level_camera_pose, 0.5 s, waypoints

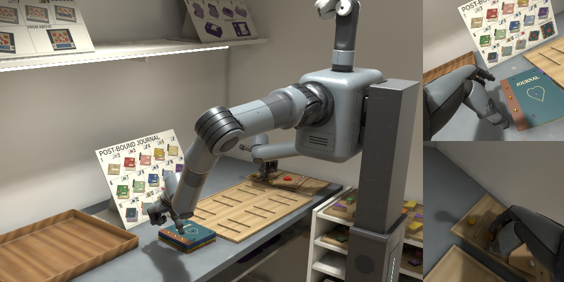R 266 781 2195, 0 100 4, 57 -4 82, 12, tips 16 26 124, 25 66 125, 6 44 75, -13 40 67. L -120 720 1529, 18 96 22, 80 -1 -61, 65, tips 17 9 123, 29 -101 125, 6 -44 75, -13 -40 66. Base. Camera 806, 1 27 96, 100 -3 0
R567695799500600504557496582012t500500500i500500500m500500500r500500500 L470680632518596522580499439065t500500500i500500500m500500500r500500500 B500500500

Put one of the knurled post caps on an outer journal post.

R567696799500600504557496582003t500505500i499492500m500500499r500500499 L470680632518596521579499439065i501500500
